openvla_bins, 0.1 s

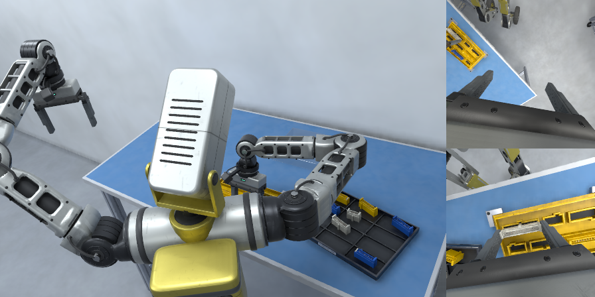R 76 186 1241, 1 92 39, -80 -23 55, 79. L -412 -64 1063, 17 80 57, -99 15 8, 110. Base. Camera 927, -17 -80 -57

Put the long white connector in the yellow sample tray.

129 130 129 128 128 128 160 128 128 128 128 128 128 255 128 128 128
